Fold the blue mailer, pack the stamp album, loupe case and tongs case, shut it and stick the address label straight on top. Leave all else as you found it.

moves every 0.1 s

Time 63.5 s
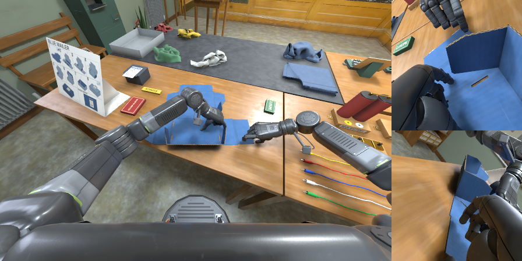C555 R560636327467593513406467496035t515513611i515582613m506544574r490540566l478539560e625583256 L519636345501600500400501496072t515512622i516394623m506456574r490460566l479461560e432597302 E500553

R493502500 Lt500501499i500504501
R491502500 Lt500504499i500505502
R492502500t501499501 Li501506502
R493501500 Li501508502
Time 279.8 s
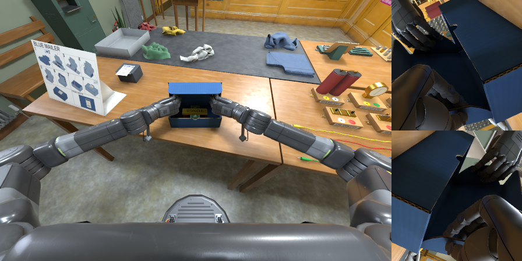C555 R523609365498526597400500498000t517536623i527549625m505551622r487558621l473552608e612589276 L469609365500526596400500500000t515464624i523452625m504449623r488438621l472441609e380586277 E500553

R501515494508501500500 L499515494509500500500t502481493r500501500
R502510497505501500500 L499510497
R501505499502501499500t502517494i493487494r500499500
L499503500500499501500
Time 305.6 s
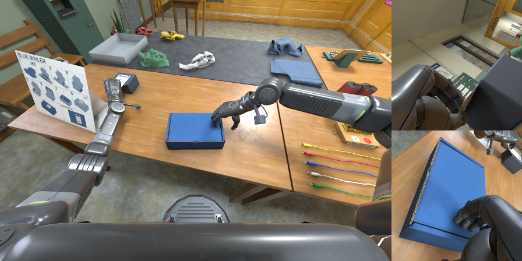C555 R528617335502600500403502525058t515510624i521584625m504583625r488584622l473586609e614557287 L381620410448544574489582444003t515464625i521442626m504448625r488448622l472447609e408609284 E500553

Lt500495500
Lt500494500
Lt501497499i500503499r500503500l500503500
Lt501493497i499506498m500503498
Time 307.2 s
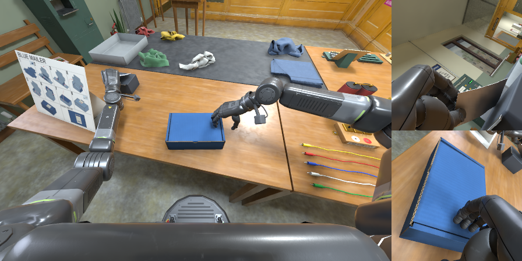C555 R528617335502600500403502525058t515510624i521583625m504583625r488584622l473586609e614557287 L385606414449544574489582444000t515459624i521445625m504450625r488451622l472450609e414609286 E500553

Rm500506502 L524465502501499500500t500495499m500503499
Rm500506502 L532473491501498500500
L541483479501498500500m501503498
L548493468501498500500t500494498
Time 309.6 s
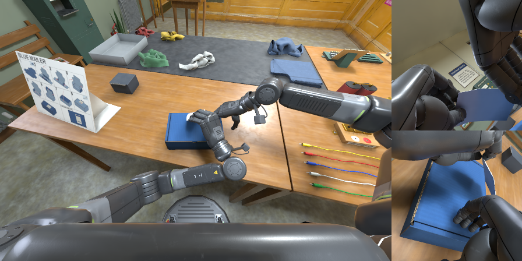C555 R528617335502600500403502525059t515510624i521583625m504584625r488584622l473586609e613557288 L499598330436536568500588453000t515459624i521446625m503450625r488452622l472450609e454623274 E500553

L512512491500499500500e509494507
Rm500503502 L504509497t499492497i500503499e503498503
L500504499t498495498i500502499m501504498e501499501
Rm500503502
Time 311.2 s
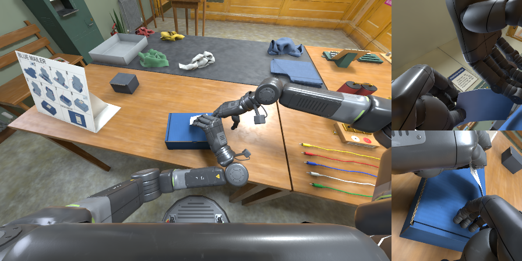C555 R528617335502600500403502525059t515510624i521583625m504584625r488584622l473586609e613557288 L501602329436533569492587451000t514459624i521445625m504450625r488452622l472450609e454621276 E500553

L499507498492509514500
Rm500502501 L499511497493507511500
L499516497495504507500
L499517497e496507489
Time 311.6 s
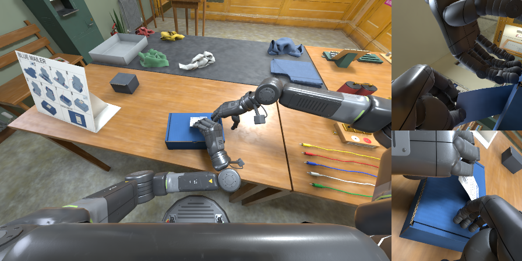C555 R528617335502600500403502525059t515510624i521583625m504584625r488584622l473586609e613557288 L501607328437531572476580445000t514459624i521445625m504450625r488452622l472450609e448623275 E500553

L499516497e499509483
L499515497501500500500e500509482
Rm499502502 L500513497e500507485
L499509498502500500500e500506488
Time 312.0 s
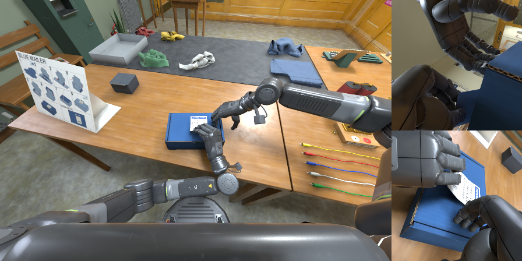C555 R528617335502600500403502525059t515510624i521583625m504584625r488584622l473586609e613557288 L501613326437530572476580446000t514459624i521445625m504450625r488452622l472450609e448626268 E500553

L499506499e501505490
Le501503494
L500501500
Rm500502501
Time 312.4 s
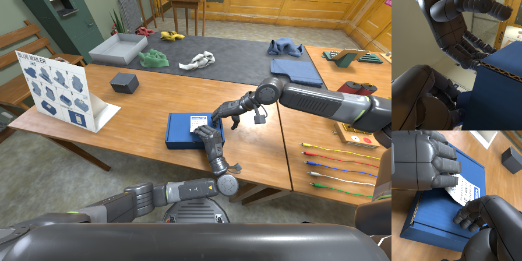C555 R528617335502600500403502525059t515510624i521583625m503584626r488584622l473586609e613557288 L501614326437529572476581447000t514459624i521445625m504450625r488452622l472450609e448628265 E500553

hold
hold
R496496501498500498500
R489488504497499496500m501502501
R471483511496497494500e471487529 Lt499494498m500505497
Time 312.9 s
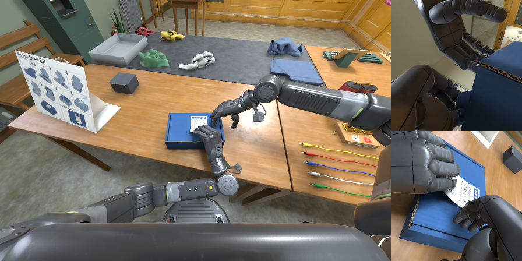C555 R526615336504600498403504525059t515510624i521583625m504585626r488584622l473586609e611556290 L501614326437529572476581447000t514459624i521445625m504450625r488452622l472450609e448628265 E500553

R456484516494495492500m500499499e455486540 L498499500
R454493517494495492500m500498499e449491539
R462502514495497493500e456497529
R479510508497498496500
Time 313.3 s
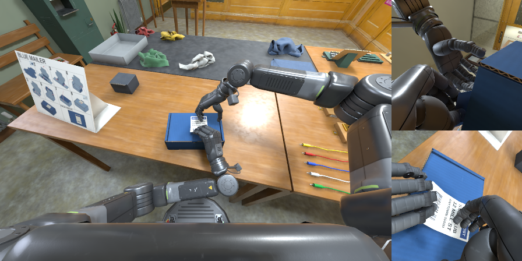C555 R511612342515598491403516518059t515510624i521583625m504584625r488584622l473586609e593553304 L501614326437529572476581447000t514459624i521445625m503450625r488452622l472450609e448628265 E500553

R492515502
R499515499
R501512498
R502511498 Lt500493497
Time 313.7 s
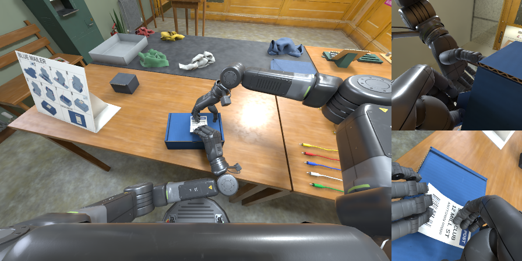C555 R508616343514599491403516517056t515510624i521581625m505581624r488584622l473586609e590555306 L501614326437529572476581447000t514460624i522445625m503450625r488452622l472450609e448628265 E500553

Rm499503501 Lt499492497i499503499m501506497
R502510498i500504501m499504502 Lt499490497
hold
Ri501505501m499505502
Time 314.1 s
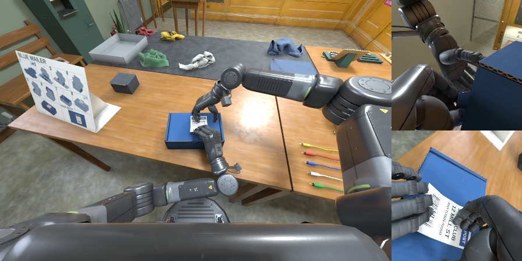C555 R508616343513599491403515517056t515510624i521581625m504581624r488584622l473586609e590555306 L501614326437529572476581447000t515459624i521446625m503450625r488452622l472450609e448628265 E500553

Rm499506502 L500498500t500495498i500502499m501503498
Ri501506500 L500496501t500501500i500501500m500501500e500497506
Rm499507502 L501495502498500500500t500501500i500499500m500499500r500499500l500499500e500495510
Ri501507500 L501495503496500500500t500501500i500498500m500498500r500498500l500498500e501495511
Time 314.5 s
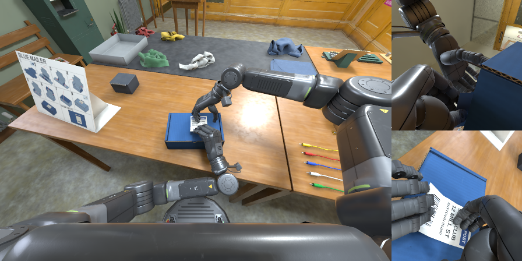C555 R508616343513599491403515517056t515510624i521581625m504581625r488584622l473586609e591555306 L502613327437530572476581446000t515461625i521446625m503450625r488452622l472450609e448627268 E500553

Rm499508502 L501496503491500500500t500501499i500496500m500497499r500497500l500497500e503497507
Ri501507500 L500496504487500499500t500502499i500496500m500497500r500496500l500496500e504497507
Ri501508500m499509502 L500496504482502499500t500506499i500493500m500490500r500492500l500491500e502494512
L500497504479505499500t500507500i500495501r500488500l500488500e499490519
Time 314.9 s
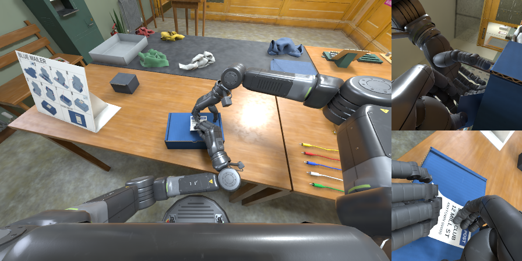C555 R508615343513599491403515517057t515510624i521582625m504582624r488584622l473586609e591555306 L502612328438542566476570433009t514466624i521441625m503445625r488447622l473445609e449625271 E500553

L499498502476507498500t501506500r500492500l500491500e496491517
Ri501507500m499509503 L498498500475509496500r500494500l500495500
L498498498476511494500
Rm498510503 L498498496476513492500e498506490
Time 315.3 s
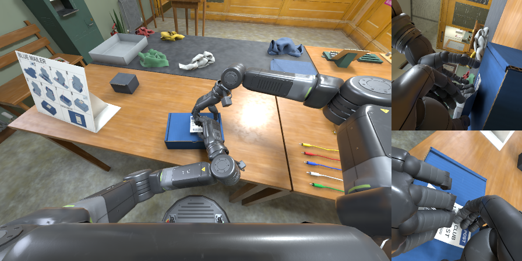C555 R508615343513599491403515517057t515510624i521583625m504582625r488584622l473586609e590555306 L502613328448565555469546417018t516471624i521437626m503438625r488438622l473435609e447623275 E500553

L498497494479515490500t499501500
Rm498511503 L498495490483515488500t498502500
L497492486486514487500t498503500e490504495
Rm498512503 L496491485489513487500t499499500e487502497
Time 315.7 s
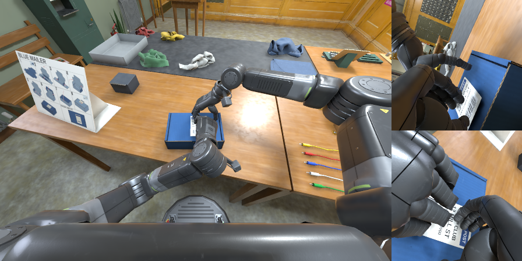C555 R508615343513599492403515517060t515510624i521588625m503581625r488584622l473586609e591555306 L502612324470585545457530415019t515471624i521437626m503438625r488437622l473435609e444625272 E500553

Ri501501501m499513503 L497492489493510490500t500498500e489501498
Ri501500501 L498496495
Ri500499501m499514503 L499499499
Rm499514502
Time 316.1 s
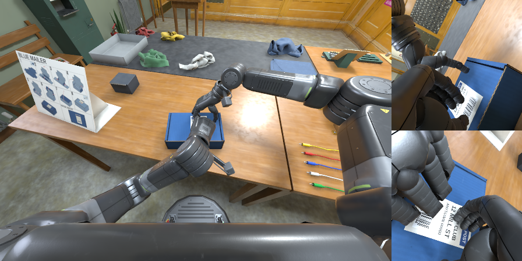C555 R508615343513599492403515517060t515510624i522588626m503581625r488584622l473586609e591555306 L502610321482589541452529417017t515469624i521437626m503438625r488437622l473435609e442626271 E500553

Ri500498500m500514502
Ri500497499m500515502
Ri500496499
Ri500495499 L499500502
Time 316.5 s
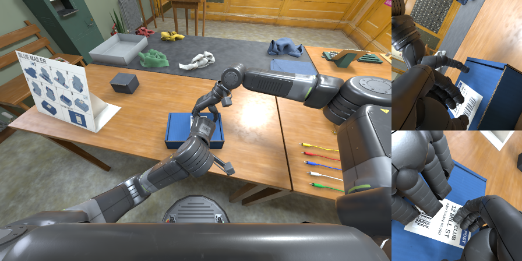C555 R508615343513599492403515517058t515510624i522585625m504582625r488584622l473586609e591555306 L502610320482589541452529417017t515469624i521437626m503438625r488437622l473435609e442626271 E500553

Rm500516502
Ri499499500 L499500502
Rm500516503
Rm499517503
hold
L497500501t500503501i500497500m501496501r500497500l500497500
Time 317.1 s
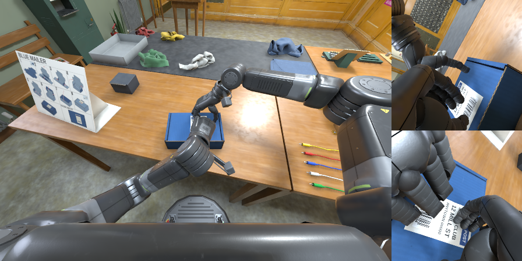C555 R508616343514599492403515517058t515510624i521583625m504582624r488584622l473586609e591555306 L502610321482589541452529417017t515469624i521437626m503438625r488437622l473435609e442625271 E500553

Rm499518503 L489497501t500509501i500491500m501490501r500491500l500491500
L478495502499502500500t500514500i500486499m500486500r500486500l500488500
L466494506496506500500t500516500i500484500m500485500r500485500l500486500
L459494510492512500500t500512500i500488500m500488500r500488500l500487500e457492507
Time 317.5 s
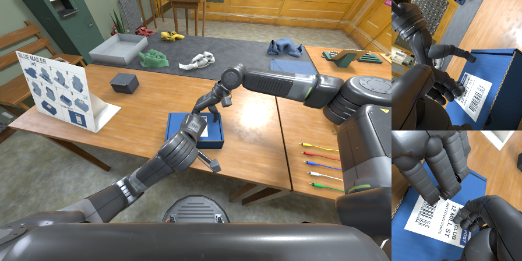C555 R508615343514599492403515517058t515510624i521583625m504582625r488584622l473586609e591555306 L493608322484591539447526419049t515485625i521421626m504422625r488421622l473420610e435625271 E500553

Rm500518503 L460497515488519501500e452486511
L463499518486524501500e448480514
Rm500519503 L465501519484526501500e452478513
L466501519483526501500
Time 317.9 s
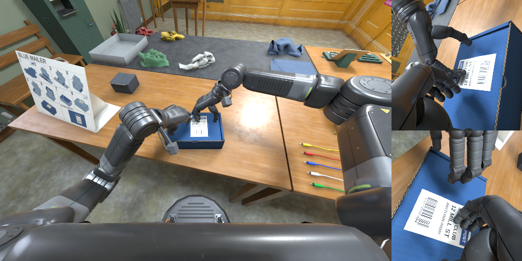C555 R508615343514599492403515518057t515510624i521583625m504582625r488584622l473586609e591555306 L478608328492597524423510437057t515489625i521417626m504417625r488416622l473414609e415618276 E500553

L466502519483527501500
L467502518484526500500
L470504517485524500500
L475506514487521500500
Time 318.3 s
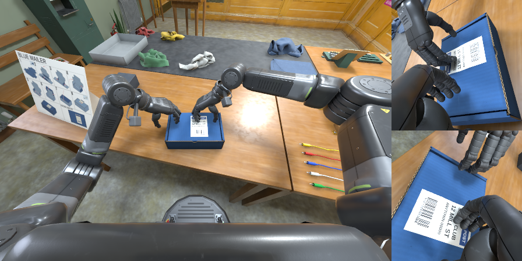C555 R508615343514599492403515518057t515510624i521583625m504582625r488584622l473586609e591555306 L466610334496600505406498466058t515490625i521417626m504417625r488416622l473414609e405609281 E500553

Rm499520503 L484510509492514500500
L492515505496507500500
L498518502
L499518501
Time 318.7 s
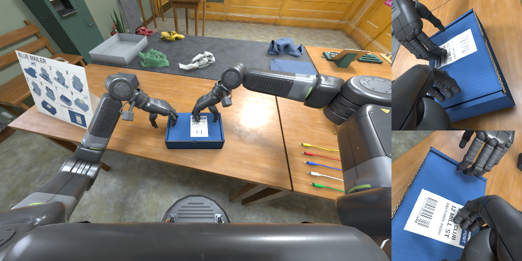C555 R508615343514599492403515518057t515510624i521583625m504582625r488584622l473586609e591555306 L463616336497600500403497476058t515490625i521417626m504417625r488416622l473414609e404608281 E500553

Rm499521502 L500515500
L500510500
L499510500499500501500
Lm500498501
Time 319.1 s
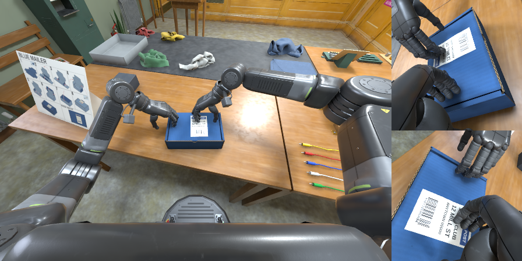C555 R508615343514599492403515518058t515510624i521583625m504583625r488584622l473586609e591555306 L463617336499600501403499476057t515490625i521418625m504418625r488416622l473414609e403609280 E500553

Li501498500
Rm500521502 Lm500497501
hold
R500508497
R499505493498501498500 Lm500496502
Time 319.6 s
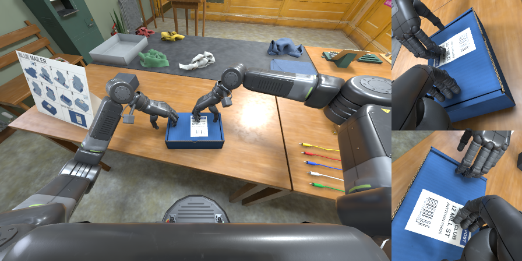C555 R508615343514599492403515518058t515510624i521583625m503584625r488584622l473586609e591555306 L463617336499600501403499476057t515490625i521418625m504418624r488416622l473414609e403609280 E500553

R498503485 Li500498501
R498503476 Li500497501
R499504471498500498500m502512501e507495496 Lm499495502
R500505469m503504501e507495496
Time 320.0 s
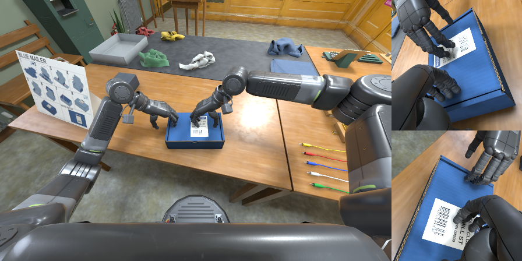C555 R508614334514599492403515520067t515510624i521583625m502601626r488584622l473586609e594553304 L463617336499600501403500476057t515490625i521417626m504418625r488416622l473414609e403609279 E500553

R501505469e506496496 Lm499495502
R501505470m503496500 Li500497500
R496505475m503493500 Lm499495502
R487504483m502491500
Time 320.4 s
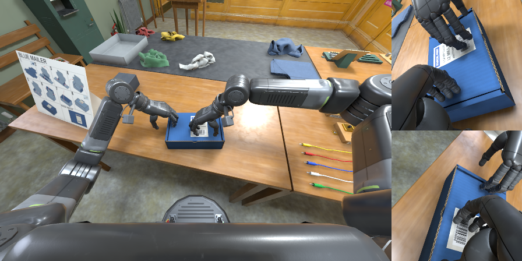C555 R506615324514599491403516520064t515510624i521583625m504596626r488584622l473586609e597552303 L463617336499600501403500476057t515490625i521417625m504418625r488416622l473414609e403609279 E500553

R483503491m501491501
R485502497m501491500 Lm499494502
R497502499m500494500
R513502500m500496500
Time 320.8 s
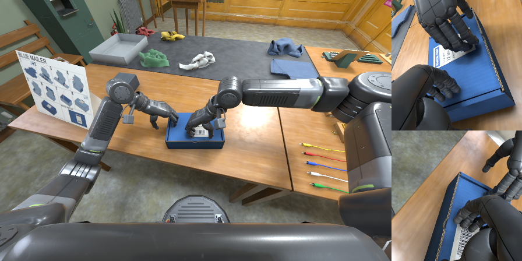C555 R503615322515598491403517519059t515510624i521583625m505584626r488584622l473586609e593552305 L463617336499600501403500476058t515490625i521417625m504417625r488416622l473414609e404609279 E500553

R526501500
R530501500
R528501502m499499500
R525501506e516498488 Li501497500m499494502
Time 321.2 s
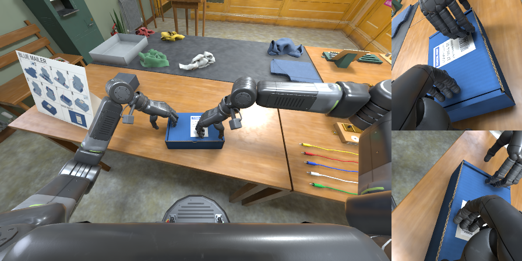C555 R513616322515598491403517519058t515510624i521583625m505582626r488584622l473586609e601553300 L463617336499600501403499476058t515490625i521417625m504417625r488416622l473414609e403609279 E500553

R518500513
R509500522 Lm499493503
R500501526m499501499
R494501524
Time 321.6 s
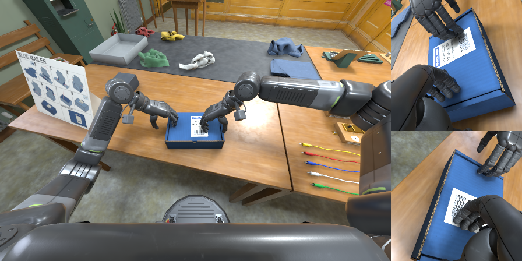C555 R516616330515598490403517519057t515510624i521583625m504581625r488584622l473586609e602553299 L463617336499600501403499476058t515490625i522416625m504418625r488416622l473414609e403609279 E500553

R487500517m500503500
R479500509
R473500503m500503501 Li500499501m498492503
R471501501e476497514
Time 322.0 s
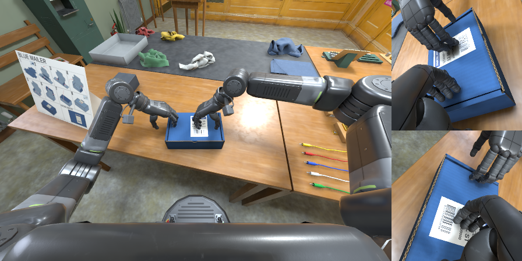C555 R508615333515598490403517519057t515510624i521583625m504582625r488584622l473586609e595554304 L463617336499600501403499476058t515490625i521416626m504418625r488416622l473414609e403609279 E500553

R473501503m500503501 Lm498491503
R478501507
R485501514m500504501 Li500500499m499491502
R493501522
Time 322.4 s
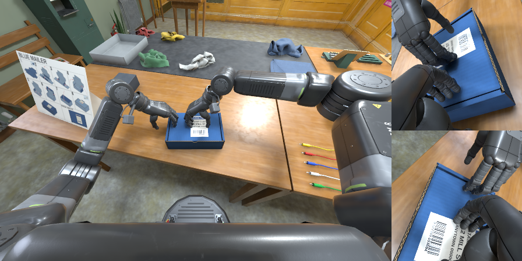C555 R500615337516598490403517519057t515510624i521583625m504582625r488584622l473586609e587553308 L463617336499600501403500476058t515490625i521415626m504417625r488416622l473414609e403609279 E500553

R501501526m500505501 Li500501499
R508502524
R516502517 Lm499491503
R524503509
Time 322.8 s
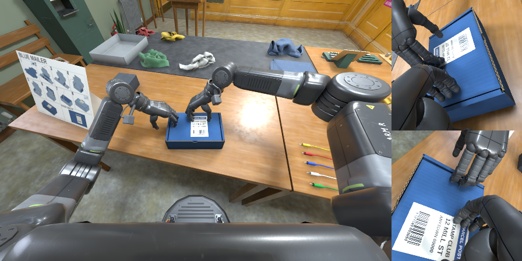C555 R503615345515598491403516519059t515510624i521583625m505586625r488584622l473586609e585555309 L463617336499600501403500476058t515490625i521416625m504417625r488416622l473414609e404610279 E500553

R530503503m499502501e520498491
R533503501m499500500
R531503500m499498500
R526503500m499497500
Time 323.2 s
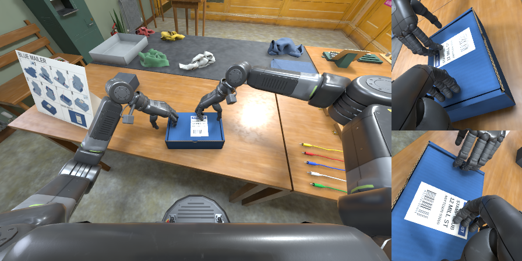C555 R514615345515599491403516519060t515510624i521583625m504587625r488584622l473586609e593554305 L463617336499600501403500476058t515490625i521416625m504417625r488416622l473414609e403609279 E500553

R518503500m499496501 Lm500490503
hold
R504503501m500496501
hold
hold
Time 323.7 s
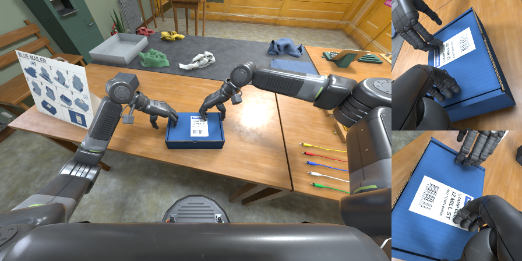C555 R517615345515598491403516519058t515510624i521583625m504584625r488584622l473586609e596555303 L463617336499600502403500476058t515490625i521416625m504417625r488416622l473414609e403609279 E500553

R503496500t500499500i500501500r500501500l500501500 L500503500t500501500m499489503r500499500
R505489499m500499500 L499495499
R509479496500502501500m500501500 L494482497498498501500m499489502r500499500
R516472490502504503500 L487469493500496499500e487487503
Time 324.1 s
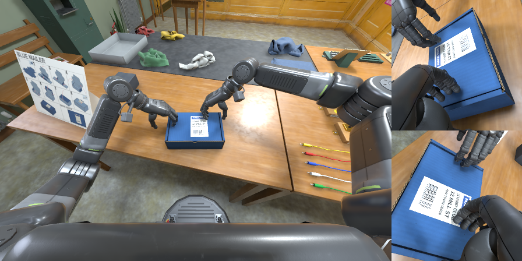C555 R518611343515598490403517520059t515509624i521584625m504583626r488585622l473587609e598553301 L462614335498600500403498475064t515490625i521416625m503407628r488416622l473414609e403608279 E500553

R526468481504506505500 L476459487501494497500m501506498e473481496
R535470474505508507500 L468459482502492496500m501509498
R543473470505510509500e549494449 L464463482502492495500m501508498
R546477469506510509500 L467470484501492495500m500504499
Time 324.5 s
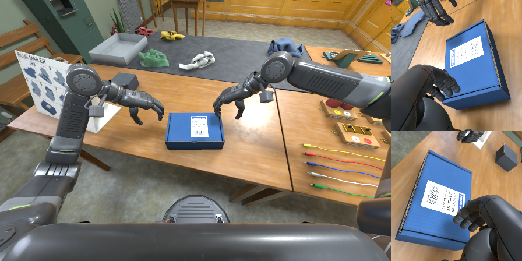C555 R531600335505600496405506531059t515509624i521584625m504584626r488585622l473587609e615549286 L450599330504600503406504465060t515490625i521416625m504414626r488415622l473414609e392602276 E500553

R544480471505510509500 L475477488501494496500e477489485
R537484475504509508500 L484486492500496497500e478487488
R527488482503506506500 L492493496e485490493
R517492488502504503500 L497497499
